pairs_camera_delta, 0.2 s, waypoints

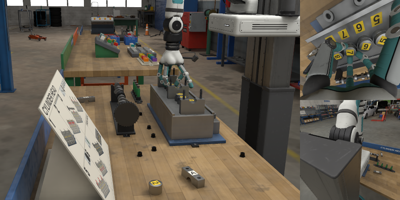R 92 -68 1536, -2 97 26, -93 8 -36, 29, tips 0 -22 145, 111 -36 129, 13 19 145, -14 18 145, -111 -34 131. Base. Camera 466, 1 -96 -26

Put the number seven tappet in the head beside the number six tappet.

position x=+0 y=+1 z=+1 rotation rx=+0.0 ry=+0.0 rz=-0.2 grip=-14 thumb thumb_x=+0 thumb_y=+1 thumb_z=-1 index index_x=+0 index_y=+0 index_z=+0 middle middle_x=+0 middle_y=-2 middle_z=-1 ring ring_x=+2 ring_y=-1 ring_z=-1 little little_x=+0 little_y=+0 little_z=+0 | base forward=+0 left=+0 turn_left=+0.0
